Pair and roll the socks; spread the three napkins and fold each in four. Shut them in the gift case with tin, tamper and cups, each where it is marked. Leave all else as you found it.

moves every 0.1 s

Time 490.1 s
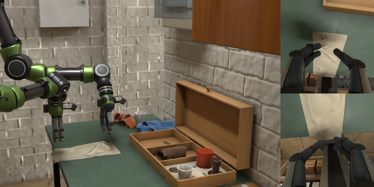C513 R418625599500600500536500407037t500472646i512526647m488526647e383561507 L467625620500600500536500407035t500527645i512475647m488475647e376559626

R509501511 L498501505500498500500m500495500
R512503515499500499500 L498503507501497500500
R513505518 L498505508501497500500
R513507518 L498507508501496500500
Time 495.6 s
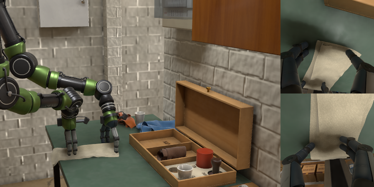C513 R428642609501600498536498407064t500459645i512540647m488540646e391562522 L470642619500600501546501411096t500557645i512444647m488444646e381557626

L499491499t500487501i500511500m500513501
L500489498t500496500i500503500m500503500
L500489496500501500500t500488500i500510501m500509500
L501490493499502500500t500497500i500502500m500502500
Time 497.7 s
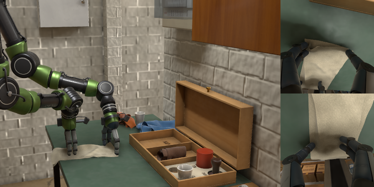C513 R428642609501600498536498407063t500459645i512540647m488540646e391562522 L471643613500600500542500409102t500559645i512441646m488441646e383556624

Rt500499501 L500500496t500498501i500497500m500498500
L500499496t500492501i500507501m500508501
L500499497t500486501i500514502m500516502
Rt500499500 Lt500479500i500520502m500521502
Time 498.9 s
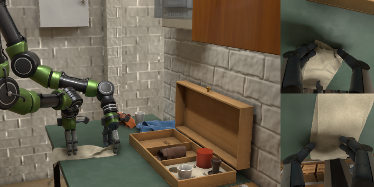C513 R428642609501600498536498407063t500459646i512540647m488540646e391562522 L472642612500600500542500409054t500534645i512463647m488463646e384556624

Rt500498500 Li500502500m500504500
Lt500513500
Lt500523500
Lt500514502
Lt500508502
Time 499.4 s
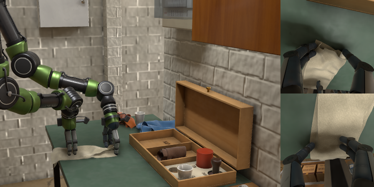C513 R428642609501600498535498407064t500459646i512540647m488540646e391562522 L472642612500600500542500409070t500551646i512464647m488463646e384556624

Lt500505502
Lt500507501
Lt500509501
Rt500499499 Lt500509500
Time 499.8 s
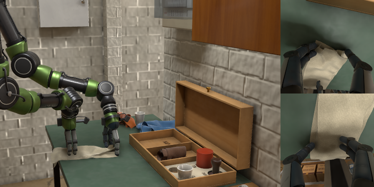C513 R428642609501600498536498407064t500459646i512540647m488540646e391562522 L472642612500600500542500409076t500558648i512465647m488464647e383556624

Lt500509499
Lt500510499
Lt500510498
Rt500500501 Lt500509498
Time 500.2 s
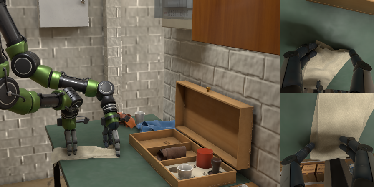C513 R428642609501600498536498407064t500458645i512540647m488540646e391562522 L472642612500600500542500409088t500570647i512465647m488465646e383556624

hold
hold
hold
L500498500
L499494500
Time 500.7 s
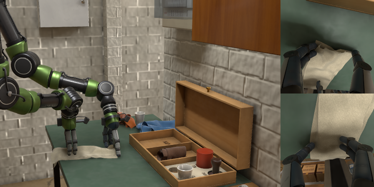C513 R428642609501600498536498407064t500459646i512540647m488540646e391562522 L472642612500600500542500409093t500576645i512465647m488465646e384556624

L499489500
L499485500500502500500
L499486500499507502500
L499489500498511504500
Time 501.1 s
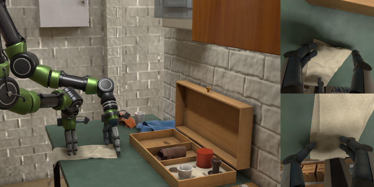C513 R428642609501600498536498407064t500458646i512540647m488540646e391562522 L472638612499600500539500408093t500576645i512465647m488466646e383557624

Rt500501500 L499493501497514505500
L498495501497516505500
L497496502497516505500
L496497502498516505500
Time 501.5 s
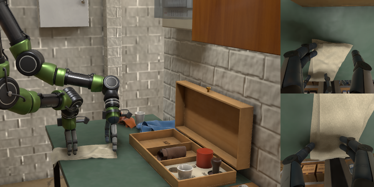C513 R428642609501600498536498407064t500459645i512540647m488540646e391562522 L471636612494600497523498403093t500576645i512465647m488466646e389554625

L495498502498514504500
L496498501499511503500
L496499501499506502500
hold
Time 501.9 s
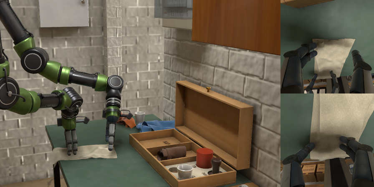C513 R428642609501600498536498407064t500459645i512540647m488540646e391562522 L470636613489599496509497400093t500576645i512465647m488466646e393552626

hold
hold
Lt500498500i500509500m500509500
Lt500496500i500510500
Lt500495500
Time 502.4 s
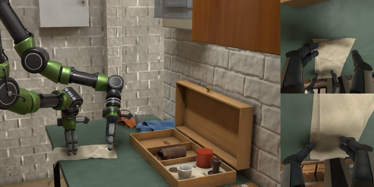C513 R428642609501600498536498407064t500459645i512540647m488540646e391562522 L470636613489599496509497400085t500574646i512471647m488472647e393552626

Lt500493501
Lt500491501
Lt500490501
Lt500490500
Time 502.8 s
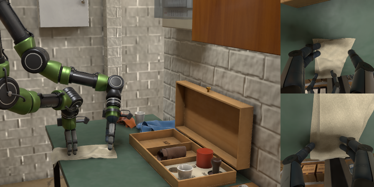C513 R428642609501600498536498407064t500459645i512540647m488540646e391562522 L470636613489599496509497400072t500564647i512475647m488475646e393552626

Lt500490500
Lt500490499
Lt500491499
hold
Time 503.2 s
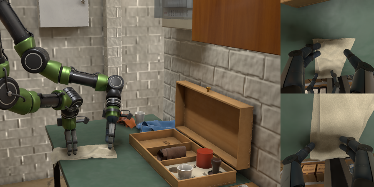C513 R428642609501600498536498407064t500459645i512540647m488540646e391562522 L470636613489599496509497400059t500552646i512475647m488475646e393552626

hold
hold
hold
Rt500501500 L500502499
L500504499
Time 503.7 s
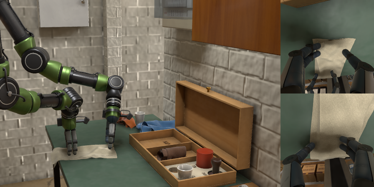C513 R428642609501600498536498407064t500459645i512540647m488540646e391562522 L470637613489599496509497400057t500549646i512475647m488475646e393552626

L500507500
L499508500
L498510500
L499510500
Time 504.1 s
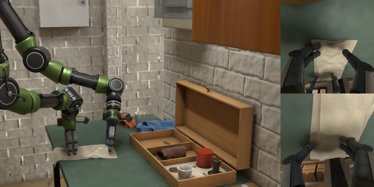C513 R428642609501600498536498407064t500459645i512540647m488540646e391562522 L470640613489599496509497400057t500549646i512475647m488475646e395551626

L499509500
L500507500
hold
L499502499
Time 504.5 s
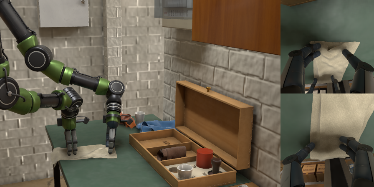C513 R428642609501600498536498407064t500459645i512540647m488540646e391562522 L470642613489599496509497400057t500549646i512475646m488475646e397550626

hold
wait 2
Li500487501m500487501
Li500483502m500483502
Li500483502m500483502
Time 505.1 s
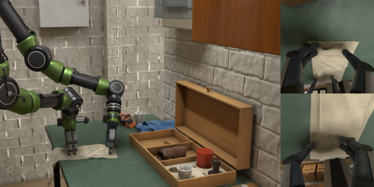C513 R428642609501600498536498407064t500459645i512540647m488540646e391562522 L470642613489599497509497400066t500549646i512467647m488465648e397550626

Li500483501m500482500
Li500483500m500484500
Li500485500m500486500
Li500488500m500490500
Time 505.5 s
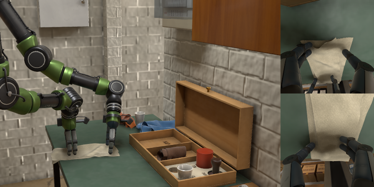C513 R428642609501600498536498407063t500459645i512540647m488540646e391562522 L470642613489599497509498400081t500549646i512452647m488449648e396550626

Li500492501m500491500
Li500493501m500492500
Li500494501m500493500
Li500494501m500493500
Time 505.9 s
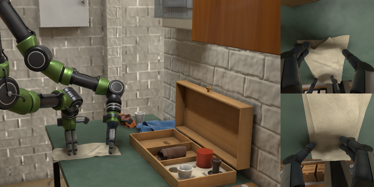C513 R428642609501600498536498407063t500459645i512540647m488540646e391562522 L470642613489599497509498400089t500549646i512444648m488441649e396550626

Li500494500m500493499
Rt500500501 Li500493500m500493499
Li500493500m500493499
Li500494500m500494499
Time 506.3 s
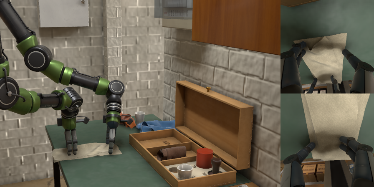C513 R428642609501600498536498407063t500460646i512540647m488540646e391562522 L470642613489599497509498400097t500549646i512437648m488433648e396550626

Rt500499500 Li500494499m500494499
Li500494499m500495499
Li500494499m500495499
hold
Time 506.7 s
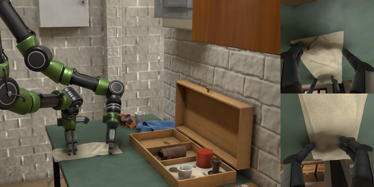C513 R428642609501600498536498407063t500459646i512540647m488540646e391562522 L470642613489599497509498400103t500549646i512430647m488427647e396550626

Li500495499
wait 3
Rt500499499
hold
L499497500
L499494500
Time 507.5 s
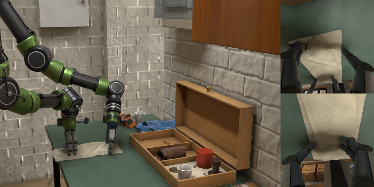C513 R428642609501600498536498407064t500459645i512540647m488540646e391562522 L470642613489599497509497400106t500549646i512426646m488425646e396550626

L499490501
L498486502
Rt500500501 L498486506502497500500
L499488511503493499500
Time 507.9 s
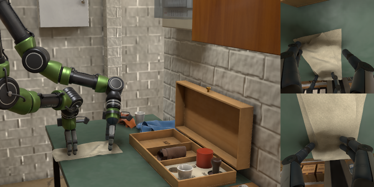C513 R428642609501600498536498407064t500459645i512540647m488540646e391562522 L470638614489599497511498401106t500549646i512426646m488426646e394552626

L499492515504491499500
L500495517504491499500
L500497516503493499500
L500499513502495499500
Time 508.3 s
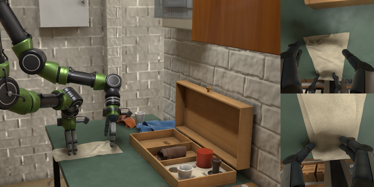C513 R428642609501600498536498407064t500459646i512540647m488540646e391562522 L470636620490600500520502402106t500549646i512426646m488426646e390553627

L500499508
hold
hold
hold
Lt500487500i500502500m500501499
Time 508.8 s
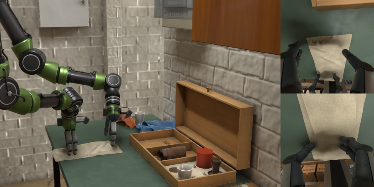C513 R428642609501600498536498407064t500459646i512540647m488540646e391562522 L470636621491600500522503402106t500549646i512426646m488426646e390554628

Li500512503m500510503
Rt500499500 L499500500i500513504m500513504
Li500513503m500514504
Li500510502m500510502
